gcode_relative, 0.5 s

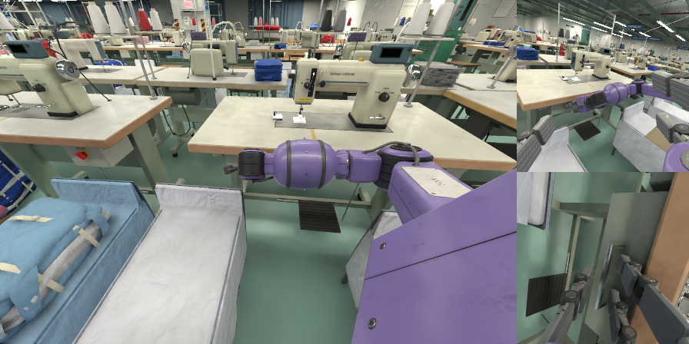R 699 -407 39, 60 -50 -63, 45 -45 78, 30. L 552 98 370, 2 -100 -7, -92 -5 39, 128. Camera 239 -54 480, 61 -49 -62, -63 -78 0

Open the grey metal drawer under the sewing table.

T1 G91 G1 X0.0 Y0.2 Z-0.6 A0.0 B0.0 C0.0 S0.0
